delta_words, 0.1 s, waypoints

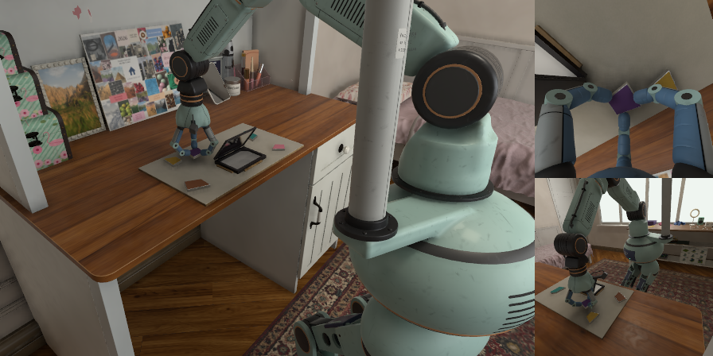R -183 485 921, 0 100 1, -95 0 32, 34, tips 0 -26 133, 20 12 132, -22 13 133. Base. Camera 515, 3 52 85, 100 -5 0

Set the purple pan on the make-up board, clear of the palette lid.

R near 40 tipaway 0 close 14t500504498i498499499m504497497 B500500500
